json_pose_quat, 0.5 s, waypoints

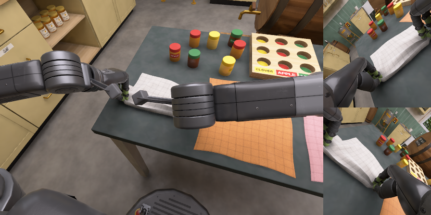R 398 71 22, 0 0 -100, 99 14 0, 0, tips 15 43 122, 22 54 127, 4 55 125, -13 47 122, -27 49 109. L 393 275 24, 0 0 -100, -99 13 0, 0, tips 13 -42 122, 22 -50 125, 3 -52 125, -12 -47 122, -27 -49 109. Base. Head 20 48. Camera 142 29 437, 50 23 -83, 34 -94 -5
{"right": {"position": [0.398, 0.071, 0.022], "rotation": [0.001, 0.657, 0.754, 0.001], "gripper": 0.000, "thumb": [0.015, 0.043, 0.122], "index": [0.022, 0.054, 0.127], "middle": [0.004, 0.055, 0.125], "ring": [-0.013, 0.047, 0.122], "little": [-0.027, 0.049, 0.109]}, "left": {"position": [0.393, 0.275, 0.024], "rotation": [0.001, -0.661, 0.750, 0.001], "gripper": 0.000, "thumb": [0.013, -0.042, 0.122], "index": [0.022, -0.050, 0.125], "middle": [0.003, -0.052, 0.125], "ring": [-0.012, -0.047, 0.122], "little": [-0.027, -0.049, 0.109]}, "base": [0.000, 0.000, 0.000], "head": [0.348, 0.838]}

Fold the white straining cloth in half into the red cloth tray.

{"right": {"position": [0.396, 0.070, 0.016], "rotation": [0.002, 0.653, 0.757, 0.003], "thumb": [0.017, 0.051, 0.118], "index": [0.021, 0.047, 0.123], "middle": [0.004, 0.059, 0.124], "ring": [-0.013, 0.058, 0.124], "little": [-0.031, 0.059, 0.111]}, "left": {"position": [0.390, 0.275, 0.021], "rotation": [0.001, -0.663, 0.749, -0.004], "thumb": [0.017, -0.051, 0.117], "index": [0.020, -0.047, 0.123], "middle": [0.004, -0.056, 0.124], "ring": [-0.014, -0.058, 0.124], "little": [-0.030, -0.058, 0.111]}, "head": [0.346, 0.839]}
